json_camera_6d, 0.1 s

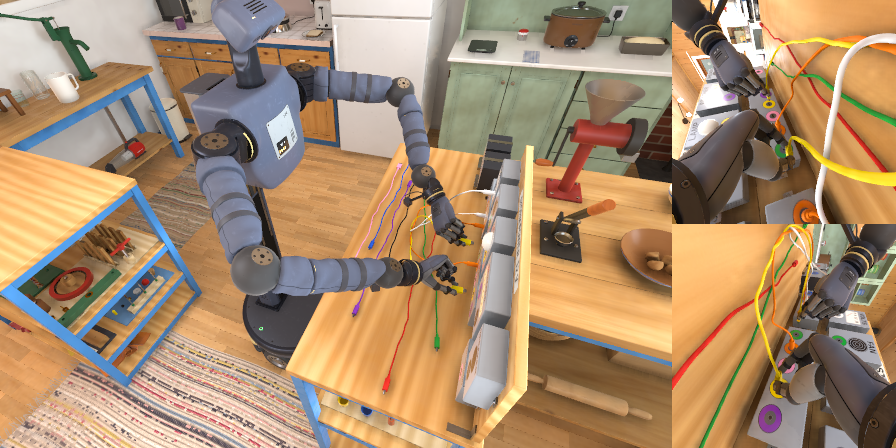R 309 166 904, 79 59 14, 39 -67 62, 5, tips 13 33 125, 16 60 126, 7 45 64, -10 43 57, -21 42 51. L 376 45 1018, 80 59 15, 38 -67 64, 4, tips 15 -34 124, 15 -61 126, 6 -45 63, -10 -43 56, -22 -41 51. Base. Camera 1691, -7 -71 -70
{"right": {"position": [0.309, 0.166, 0.904], "rotation": [-0.466, 0.440, 0.768, 0.393, -0.674, 0.625], "gripper": 0.005, "thumb": [0.013, 0.033, 0.125], "index": [0.016, 0.060, 0.126], "middle": [0.007, 0.045, 0.064], "ring": [-0.010, 0.043, 0.057], "little": [-0.021, 0.042, 0.051]}, "left": {"position": [0.376, 0.045, 1.018], "rotation": [-0.472, 0.455, 0.755, 0.376, -0.671, 0.639], "gripper": 0.004, "thumb": [0.015, -0.034, 0.124], "index": [0.015, -0.061, 0.126], "middle": [0.006, -0.045, 0.063], "ring": [-0.010, -0.043, 0.056], "little": [-0.022, -0.041, 0.051]}, "base": [0.000, 0.000, 0.000]}

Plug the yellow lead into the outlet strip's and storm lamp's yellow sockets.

{"right": {"position": [0.313, 0.166, 0.902], "rotation": [-0.445, 0.383, 0.809, 0.437, -0.696, 0.570], "gripper": 0.000, "thumb": [0.015, 0.043, 0.122], "index": [0.017, 0.049, 0.123], "middle": [0.007, 0.045, 0.064], "ring": [-0.010, 0.042, 0.057], "little": [-0.022, 0.042, 0.051]}, "left": {"position": [0.376, 0.045, 1.018], "rotation": [-0.472, 0.455, 0.755, 0.376, -0.671, 0.639], "gripper": 0.000, "thumb": [0.016, -0.044, 0.121], "index": [0.016, -0.052, 0.123], "middle": [0.006, -0.045, 0.063], "ring": [-0.010, -0.043, 0.056], "little": [-0.021, -0.041, 0.051]}, "base": [0.000, 0.000, 0.000]}
